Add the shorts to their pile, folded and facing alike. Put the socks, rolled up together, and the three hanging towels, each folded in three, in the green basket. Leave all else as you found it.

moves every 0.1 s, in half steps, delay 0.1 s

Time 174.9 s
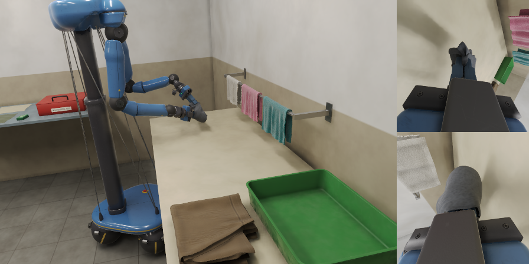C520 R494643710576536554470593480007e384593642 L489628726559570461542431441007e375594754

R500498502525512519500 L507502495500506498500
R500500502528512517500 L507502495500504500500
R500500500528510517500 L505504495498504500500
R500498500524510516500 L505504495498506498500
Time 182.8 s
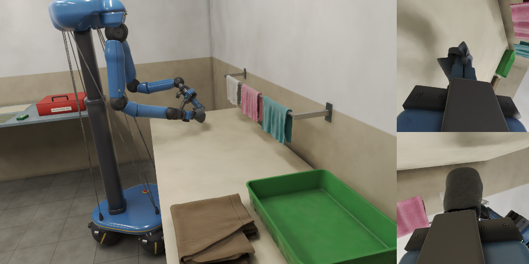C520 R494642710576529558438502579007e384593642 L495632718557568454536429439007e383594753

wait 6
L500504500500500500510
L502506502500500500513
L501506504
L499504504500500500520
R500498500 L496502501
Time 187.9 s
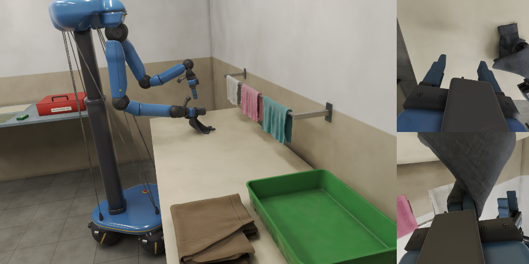C520 R496636713564526572425500566007e388594645 L488623758513599502499502400067e404589755

R504482511502486498500 L494500546504526501496
R504480513502486498500 L496498546504526501500
R504476513500484500500 L496498546504526501497
R504474513500484500500 L494500546504526501500
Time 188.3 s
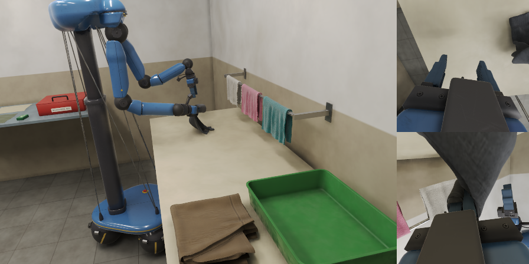C520 R497631716556524579419499558007e391594647 L487623768514599502479505402060e403589758

R504476513502486500500 L494500544504526501500
R506472513502486498500 L497500542504526501500
R505470515502484498500 L497498540504526501496
R505470517502484500500 L495498538504526501500
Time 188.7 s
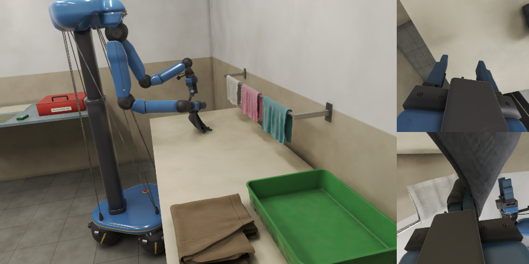C520 R498626719547523585413500549007e396594648 L486623778514599502459508409056e403589761

R505470517502486500500 L496500536504526501497
R505470515500486498500 L496500534506526501500
R507468517500486498500 L496500532506526501500
R507468517502486498500 L497500528504526501500
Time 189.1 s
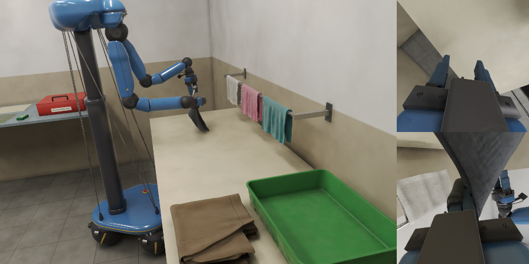C520 R499619722537522590408500538007e402594650 L485623786514599503442510419053e404588763

R505468519502484500500 L498500524504526501496
R505468519502482500500 L497498520504526501500
R504470521502480498500 L497498518504526501500
R502468523502478498500 L497500516504526501500
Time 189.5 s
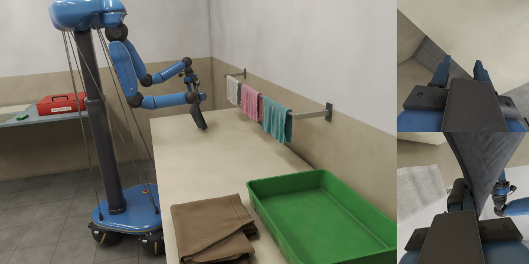C520 R501612727526521594404500527007e410593652 L485623791514599503427512433049e404588764

R499468526502476500500 L496502513504526501500
R499466530502474500500 L496504511504526501500
R498466532502472500500 L498506512504524501500
R498466534502472500500 L498506512504524501500
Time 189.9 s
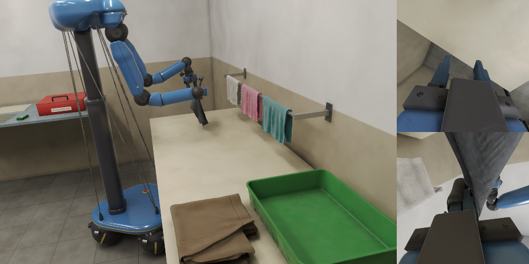C520 R501605733508519598400500508007e421590655 L484624794514599503415513449049e404588765

R497464538502472500500 L498506510504526501500
R497462538502472500500 L497506506504526501500
R498466534502476500500 L497506504504522501500
R498478522500484500500 L500504502502514500500
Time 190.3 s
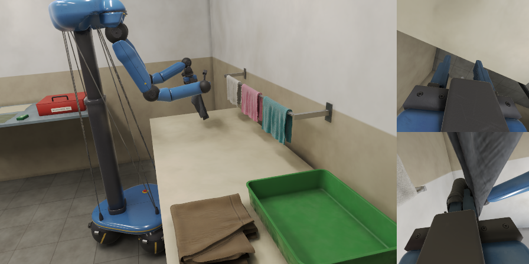C520 R501597741487518598401500487007e433585660 L484625795514599503407514467049e404588766

hold
L498498500
hold
hold
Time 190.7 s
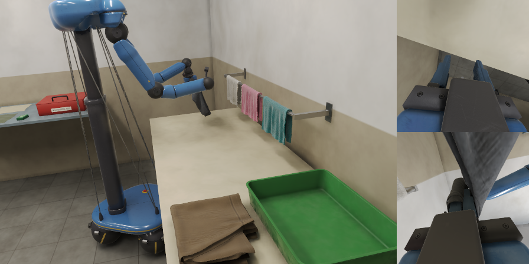C520 R500596743483518597402499482007e435584661 L484626796514599503405514471049e404588766

hold
hold
hold
hold
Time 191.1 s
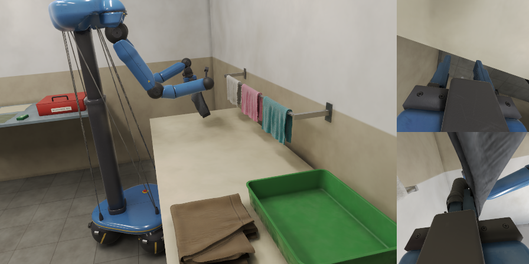C520 R501596743483518597402500483007e435584661 L484626796514599503405514471049e404588766

hold
L500498500
hold
hold
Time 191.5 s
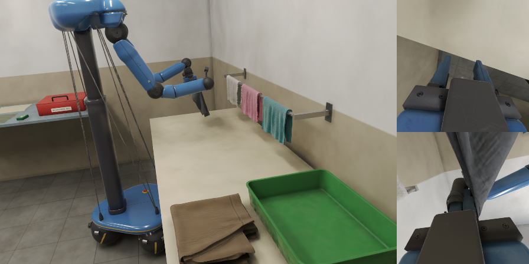C520 R500596743483518597402500483007e435584661 L484626796514599503405514471049e404588766

hold
hold
hold
hold
